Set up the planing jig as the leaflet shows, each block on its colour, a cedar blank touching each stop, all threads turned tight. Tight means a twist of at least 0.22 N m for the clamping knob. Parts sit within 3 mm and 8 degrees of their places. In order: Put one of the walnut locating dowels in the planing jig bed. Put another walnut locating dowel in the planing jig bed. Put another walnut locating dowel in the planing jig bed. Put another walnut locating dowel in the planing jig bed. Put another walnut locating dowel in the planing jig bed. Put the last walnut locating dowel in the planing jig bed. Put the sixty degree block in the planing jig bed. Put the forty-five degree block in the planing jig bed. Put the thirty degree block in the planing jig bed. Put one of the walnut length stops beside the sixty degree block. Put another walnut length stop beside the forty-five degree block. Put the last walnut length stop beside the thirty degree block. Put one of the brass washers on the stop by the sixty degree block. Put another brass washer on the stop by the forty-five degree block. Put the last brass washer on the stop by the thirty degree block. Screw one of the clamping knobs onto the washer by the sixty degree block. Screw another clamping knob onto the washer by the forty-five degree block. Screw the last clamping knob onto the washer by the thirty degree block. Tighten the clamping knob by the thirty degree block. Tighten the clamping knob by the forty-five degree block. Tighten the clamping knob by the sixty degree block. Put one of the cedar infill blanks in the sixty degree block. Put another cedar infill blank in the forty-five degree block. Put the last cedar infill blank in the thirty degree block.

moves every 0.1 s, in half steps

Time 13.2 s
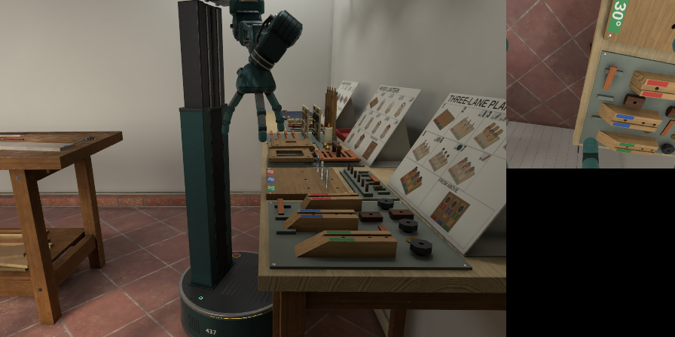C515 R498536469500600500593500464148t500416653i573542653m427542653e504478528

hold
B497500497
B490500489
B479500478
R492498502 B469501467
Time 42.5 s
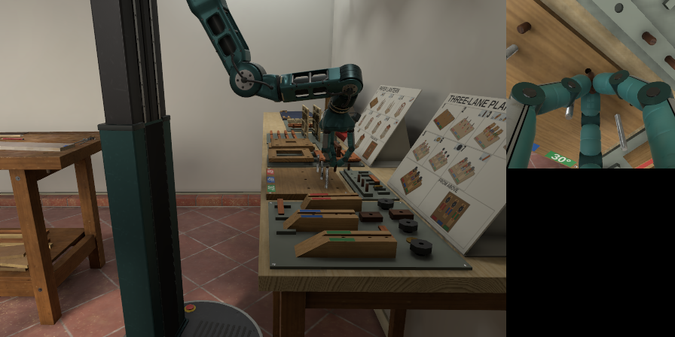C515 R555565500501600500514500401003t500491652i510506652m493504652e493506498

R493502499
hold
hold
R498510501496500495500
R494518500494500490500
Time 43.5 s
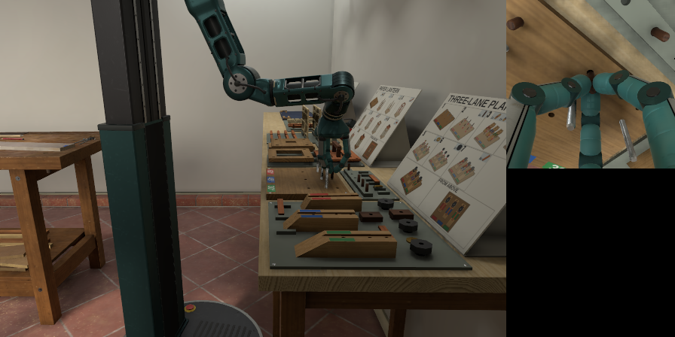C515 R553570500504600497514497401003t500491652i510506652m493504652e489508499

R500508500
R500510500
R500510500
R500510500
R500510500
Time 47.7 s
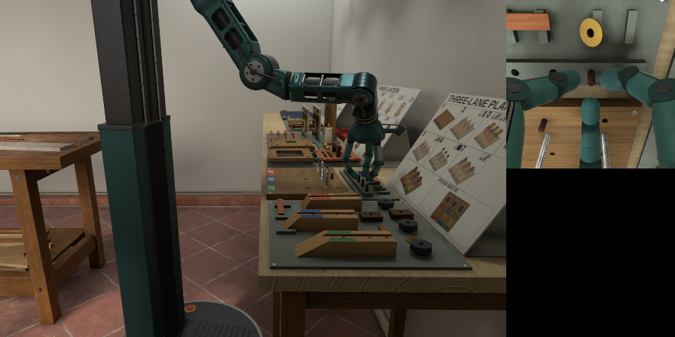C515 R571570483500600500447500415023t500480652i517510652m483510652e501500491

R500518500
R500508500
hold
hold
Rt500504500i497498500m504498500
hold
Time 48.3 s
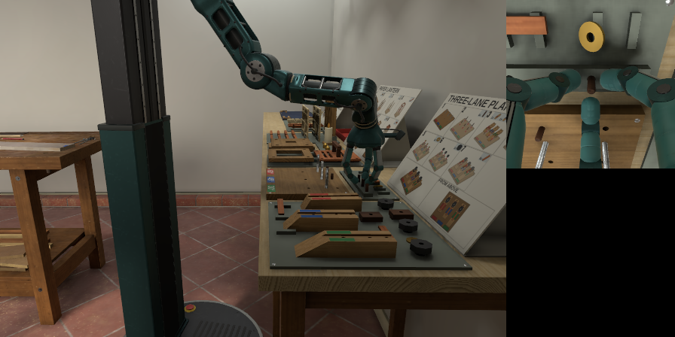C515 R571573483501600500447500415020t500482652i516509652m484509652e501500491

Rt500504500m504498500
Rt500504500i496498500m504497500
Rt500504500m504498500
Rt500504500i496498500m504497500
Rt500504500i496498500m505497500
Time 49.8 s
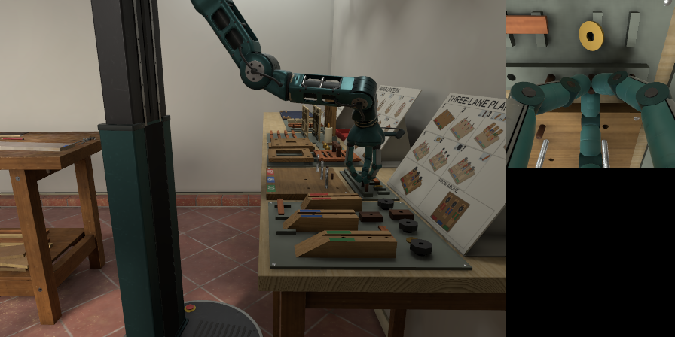C515 R571571483501600500447500415003t500491652i509505652m492505652e501500491

R496474500500510500500
R488474498501518502500
R479478496501526502500
R472486495500530500500
R469492493500532500500
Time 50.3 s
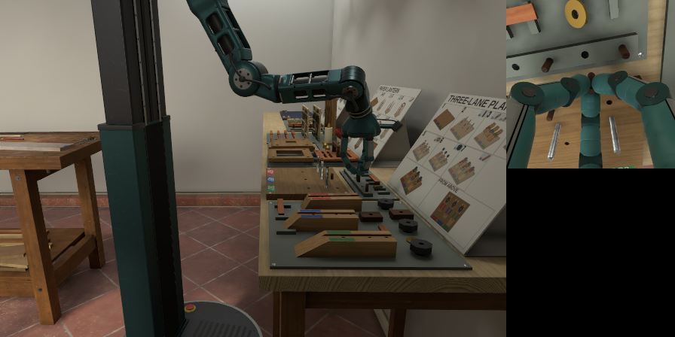C515 R566566482500600500430500429003t500491652i509505652m492505652e494505493

R469494493500532500500
R469496493500532500500
R469498493500532500500
R469500493498532501500
R469500493498532501500
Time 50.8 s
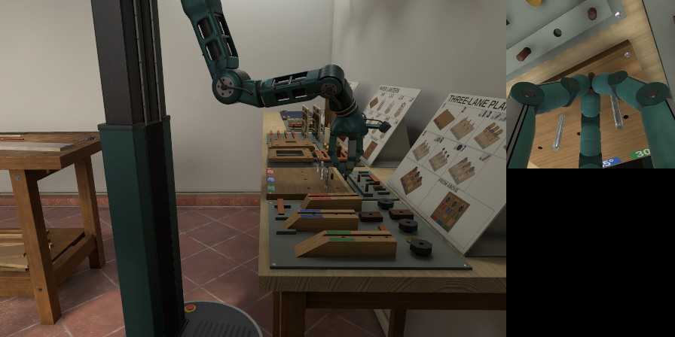C515 R558565480500600500411500454003t500491652i509505652m492505652e482510497

R469500493500532500500
R472502495500528500500
R483502496500516500500
hold
R500500500
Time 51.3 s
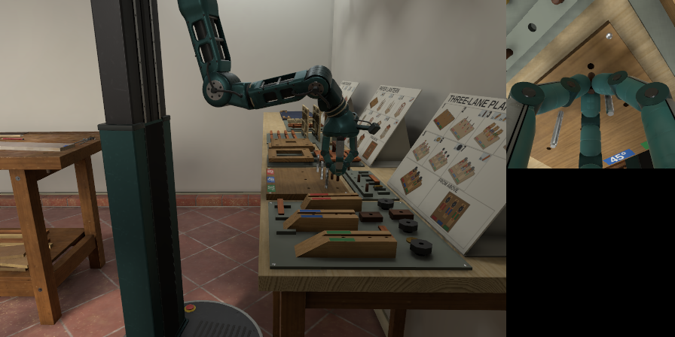C515 R553565479500600500405500469003t500491652i509505652m492505652e475512499

hold
R501502502
R499510503
R499516503
R499518503
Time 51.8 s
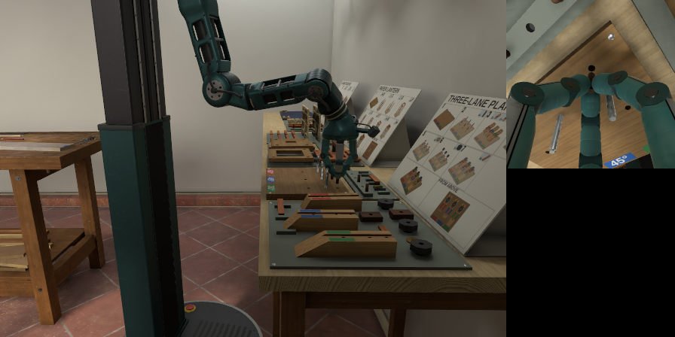C515 R553567480500600500405500469003t500491652i509505652m492505652e475512500

R500516500500502500500
R500514500
R500510500
R500508500
R500508500
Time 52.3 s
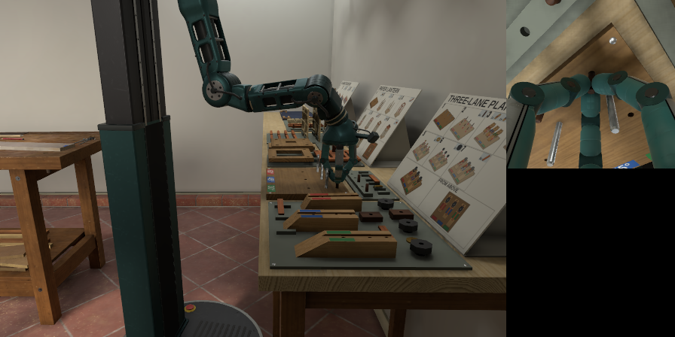C515 R553571480500600500405500470003t500491652i509505652m492505652e475512500

R500510500
R500512500
R500512500m512494493
R500510500
R500506500
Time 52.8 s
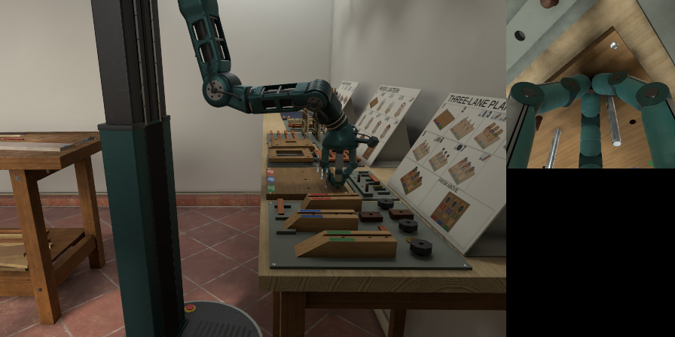C515 R553573480500600500405500470003t500491652i509505652m492505652e475512500

hold
hold
Rt500505498i493496497m506497497
Rt500501500i499500500m501500500
Rt500499500i501500500m499500500
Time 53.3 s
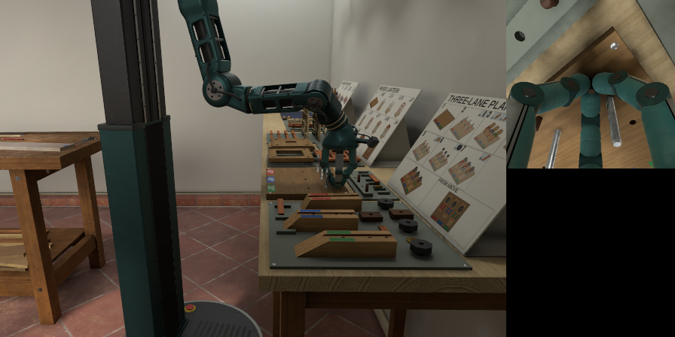C515 R553573479500600500405500470005t500490652i510506652m491505653e475512500

Rt500498500i501501500m499501500
Rt500498499i502501499m498501499
Rt500497499i502501499m498501499
Rt500493500i507504500m493504500
Rt500493501i505503501
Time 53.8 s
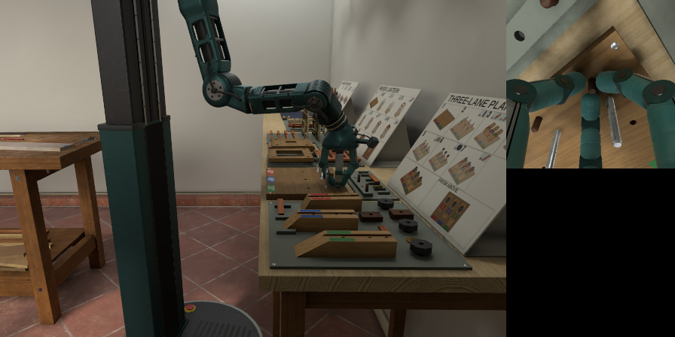C515 R553574480500600500405500470015t500484652i514508652m487508652e475512500

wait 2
Rt500499500
hold
R500492500
R500474500500498500500
R516464496500494500500
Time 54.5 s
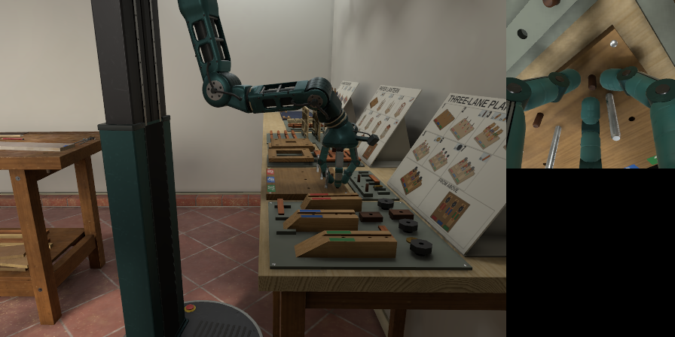C515 R553571480500600500405500469022t500480652i516510653m483510652e475512500

R541464485500488500500
R562470476500482500500
R566480472500482500500
R560488477500486500500
R545494483500488500500
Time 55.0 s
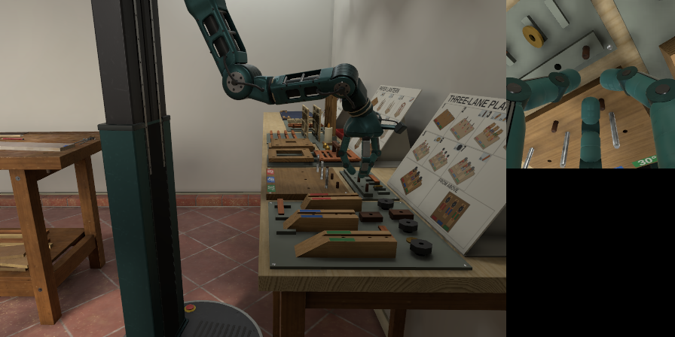C515 R568564474500600500410500457022t500480652i516510653m483510652e491506493

R527496491500492500500
hold
R500498500
hold
hold
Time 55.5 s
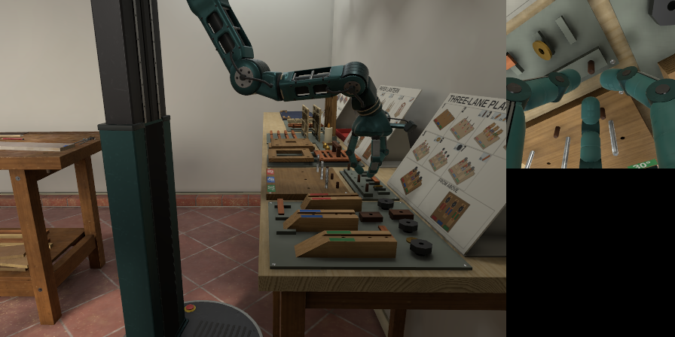C515 R571564473500600500412500453022t500480652i516510653m483510652e495504491

R501516497
R501530497
R502532499
R500530500
R500526500
